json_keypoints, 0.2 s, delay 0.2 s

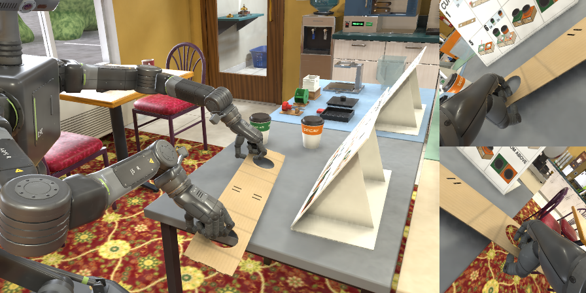R 516 -246 18, 0 0 -100, 93 -36 0, 19, tips 17 23 106, 17 71 107, 6 43 74, -10 40 66, -21 39 60. L 669 145 18, 1 0 -100, -93 37 0, 9, tips 17 -29 105, 18 -64 105, 6 -43 72, -10 -40 64, -21 -39 57. Base. Camera 505 -986 566, 5 92 -40, 100 -7 -4
{"right": {"points": [515.2, -246.3, 138.4, 497.4, -239.1, 18.3, 533.8, -253.2, 18.4], "thumb": [17.3, 23.0, 106.1], "index": [17.1, 70.8, 107.2], "middle": [6.3, 43.2, 74.4], "ring": [-9.7, 40.4, 66.4], "little": [-21.0, 38.9, 59.6]}, "left": {"points": [668.9, 144.7, 137.9, 655.8, 150.1, 17.8, 683.2, 139.3, 17.9], "thumb": [17.1, -29.2, 104.7], "index": [17.9, -64.2, 105.3], "middle": [6.3, -43.0, 71.9], "ring": [-9.6, -40.0, 63.5], "little": [-21.3, -39.3, 57.5]}, "base": [0.0, 0.0, 0.000]}

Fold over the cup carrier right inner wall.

{"right": {"points": [515.8, -246.8, 150.1, 497.6, -239.5, 30.1, 534.2, -253.7, 30.1], "thumb": [17.0, 23.1, 105.8], "index": [17.5, 70.8, 107.8], "middle": [6.3, 43.2, 74.5], "ring": [-9.7, 40.5, 66.4], "little": [-20.8, 38.8, 59.7]}, "left": {"points": [668.9, 144.0, 149.7, 651.0, 151.3, 29.7, 687.8, 136.8, 29.8], "thumb": [16.6, -23.0, 106.7], "index": [16.2, -70.6, 107.5], "middle": [6.2, -43.2, 74.3], "ring": [-9.7, -40.2, 66.0], "little": [-21.0, -39.0, 59.7]}, "base": [-0.2, -0.2, 0.000]}
